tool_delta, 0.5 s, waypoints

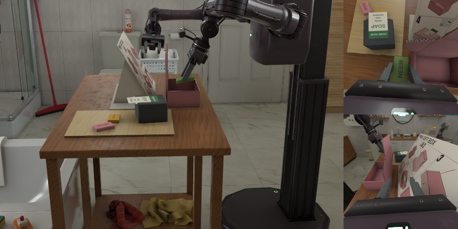R -92 372 2055, 1 34 -94, -99 -9 -4, 50. L 51 407 1684, -45 89 -1, -3 0 100, 43. Base. Camera 1356, 0 32 95, 100 0 0

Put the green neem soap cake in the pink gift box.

R502505501503499510500 L473688523501500500494 B500500500
